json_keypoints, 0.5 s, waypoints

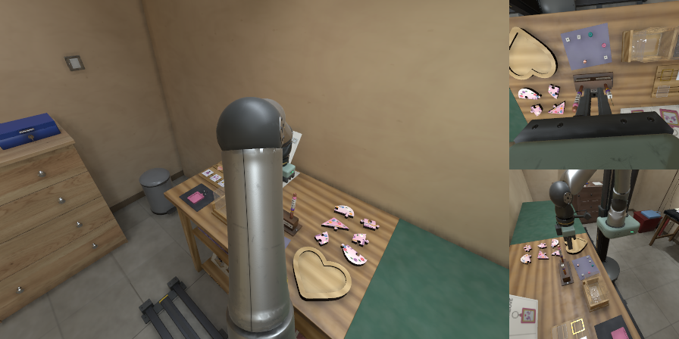R 324 -423 219, 0 0 -100, 100 -1 0, 12. Base. Camera -11 85 758, 52 -61 -60, -76 -65 0
{"arm": {"points": [324.1, -423.6, 339.1, 308.6, -423.3, 219.1, 340.1, -423.5, 219.2]}, "base": [0.0, 0.0, 0.000]}

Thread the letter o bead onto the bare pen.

{"arm": {"points": [366.8, -479.2, 339.1, 352.7, -478.9, 219.1, 381.4, -479.1, 219.2]}, "base": [-0.7, 0.0, 0.000]}
